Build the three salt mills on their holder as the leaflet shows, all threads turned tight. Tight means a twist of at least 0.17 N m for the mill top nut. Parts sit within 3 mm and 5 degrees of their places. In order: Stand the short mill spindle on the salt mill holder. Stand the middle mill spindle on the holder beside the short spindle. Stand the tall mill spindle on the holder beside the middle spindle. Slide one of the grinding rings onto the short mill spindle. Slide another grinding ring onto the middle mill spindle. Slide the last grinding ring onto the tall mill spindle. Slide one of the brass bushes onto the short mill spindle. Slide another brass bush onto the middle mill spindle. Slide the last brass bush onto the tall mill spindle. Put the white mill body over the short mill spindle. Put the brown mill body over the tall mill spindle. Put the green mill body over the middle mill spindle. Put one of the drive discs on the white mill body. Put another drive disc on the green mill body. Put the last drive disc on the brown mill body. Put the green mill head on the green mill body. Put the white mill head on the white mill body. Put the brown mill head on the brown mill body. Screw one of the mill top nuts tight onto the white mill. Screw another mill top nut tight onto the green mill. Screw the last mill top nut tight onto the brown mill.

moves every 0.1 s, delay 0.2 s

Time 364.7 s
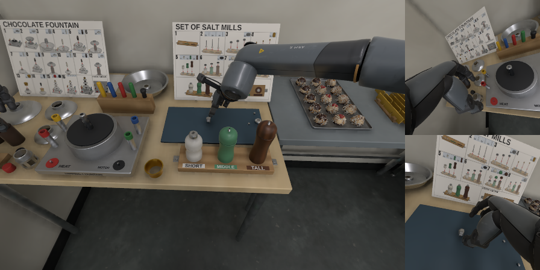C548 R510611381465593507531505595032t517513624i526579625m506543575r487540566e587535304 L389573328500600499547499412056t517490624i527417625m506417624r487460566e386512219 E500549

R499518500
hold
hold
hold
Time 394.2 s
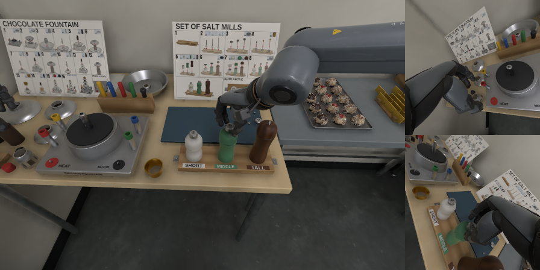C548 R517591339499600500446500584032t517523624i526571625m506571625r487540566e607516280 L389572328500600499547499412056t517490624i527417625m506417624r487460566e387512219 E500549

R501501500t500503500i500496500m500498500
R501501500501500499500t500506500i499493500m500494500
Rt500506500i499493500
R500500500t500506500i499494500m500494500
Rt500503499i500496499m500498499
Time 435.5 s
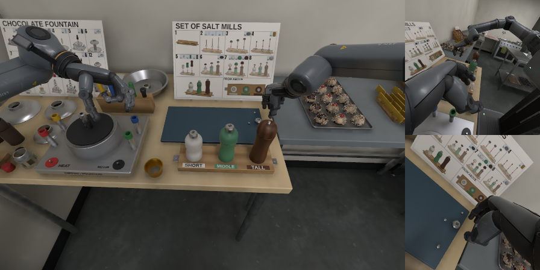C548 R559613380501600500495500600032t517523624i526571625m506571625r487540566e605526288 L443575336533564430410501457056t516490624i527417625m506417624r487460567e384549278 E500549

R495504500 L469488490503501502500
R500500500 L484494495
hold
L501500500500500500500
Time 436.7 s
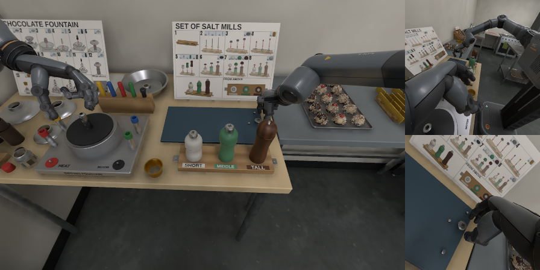C548 R555620381501600500496500600032t517523624i526571625m506571625r487540566e602529292 L427569331531569434410500457056t516490624i527417625m506417624r487460567e379543268 E500549

R496513500
hold
R501501499
hold
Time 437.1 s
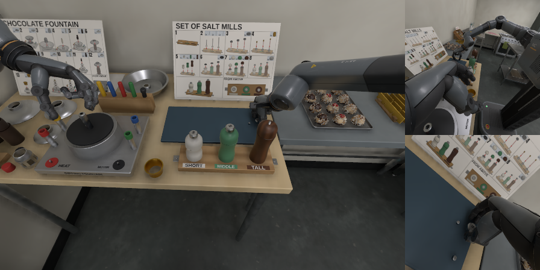C548 R552625381500600500497500600033t517522624i526571625m506571625r487540566e599531296 L427570331531569434410500457056t516490624i527417625m506417624r487460567e379543268 E500549

Rt500499500
Rt500505500i500495500m500495500
hold
Ri500495500m500495500 L501500500
Rt500505500i500495500m500495500
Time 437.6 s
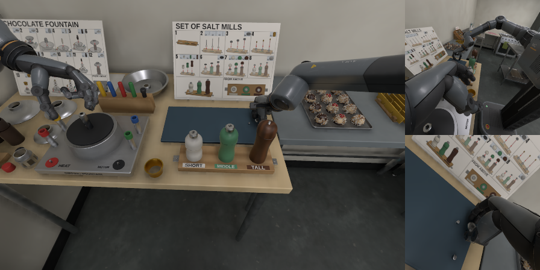C548 R552625381500600500497500600029t517524624i526569625m506569625r487540566e599531296 L427570331531569434410500457056t516490624i527417625m506417624r487460567e379543268 E500549

Rt500505500i500495500m500495500
Rt500506500i500495500m500495500
R500502501t500501500i500495500m500499500
Rt500506498i500498499m500498498
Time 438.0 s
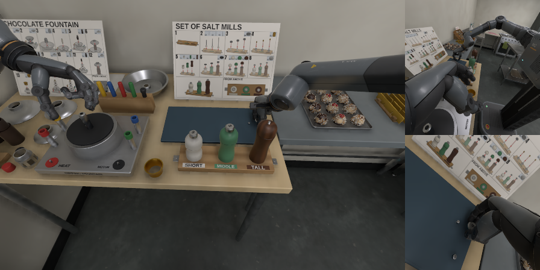C548 R552625381500600500497500600020t517527624i525563625m506564625r487540566e599531296 L427570331531569434410500457056t516490624i527417625m506417624r487460567e379543268 E500549

R500502500t501513496i500496498m500495497r500500498
Rt502519495i500494498m500492497r500500497
R500495500t502518495 L499500500
R500483500i499493498m500492497r500500497
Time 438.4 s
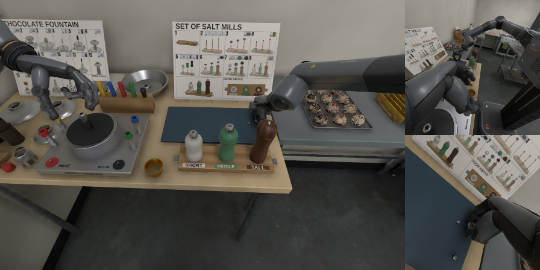C548 R552625381500600500497500600018t516528624i525562624m506563624r487540565e599531296 L427570331531569434410500457056t516490624i527417625m506417624r487460567e379543268 E500549

R498470495500498500500r500500497e506484490 L500500500
R496461484500495500500i499492497m500491496e512479482
R495457474500494500500r500500497e517479475
R495456469500493500500e519481471
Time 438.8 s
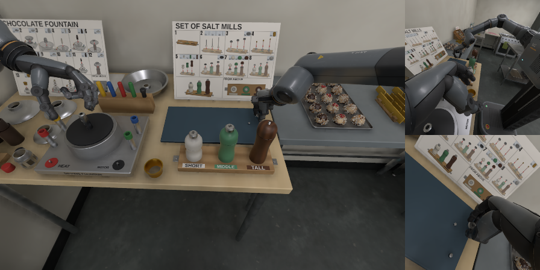C548 R551617379500600500494500600017t516530623i525562625m506563625r487540561e600528293 L427570331531569434410500457056t516490624i527417625m506417624r487460567e379543268 E500549

R493455468500492500500 L501500500
R492455468499491500500r500501498
R492456467499491500500 L500500500
R491458464499491500500
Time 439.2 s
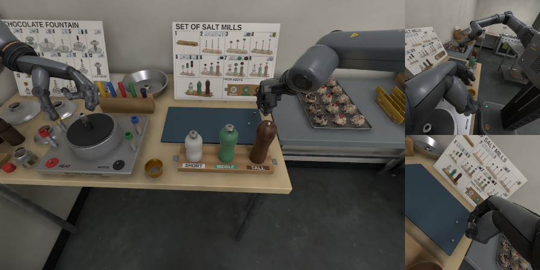C548 R549598366500600501483499599017t516530624i525562624m506563625r487540559e608520281 L427570331531569434410500457056t516490624i527417625m506417624r487460567e379543268 E500549

R490463459499491500500r500501499
R490469455499491500500
R491481460499493500500
R493497472499495500500
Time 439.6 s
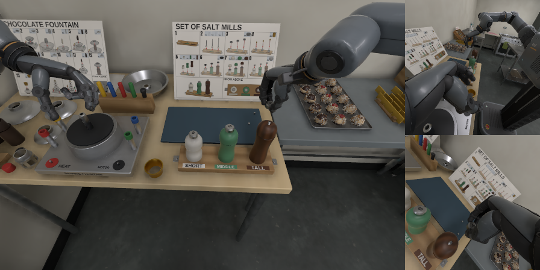C548 R545581349500600501470499596017t516530624i525562624m506563625r487542557e615517267 L427570331531569434410500457056t516490624i527417625m506417624r487460567e379543268 E500549

R496506485499497500500
R498505495
hold
hold
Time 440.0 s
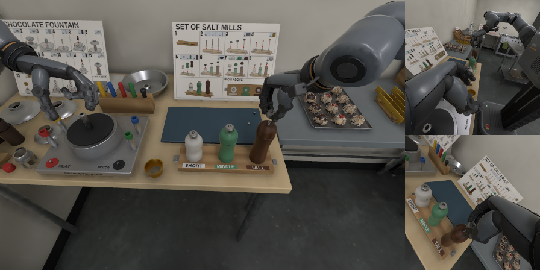C548 R542579339500600501464499593017t516530624i525562624m506563625r487542557e619519259 L427570331531569434410500457056t516490624i527417625m506417624r487460567e379543268 E500549

hold
hold
R500503496
R500506493500499501500
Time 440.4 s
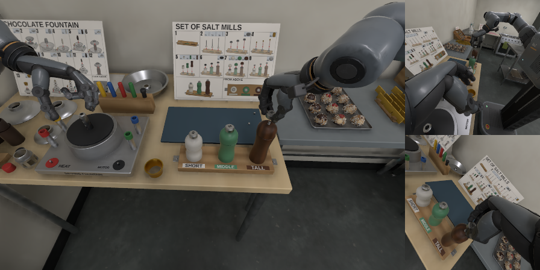C548 R542580339500600501464500593017t516530624i525562624m506563625r487542557e619519259 L427570331531569434410500457056t516490624i527417625m506417624r487460567e379543268 E500549

R500506495
R500506498
hold
R500502500
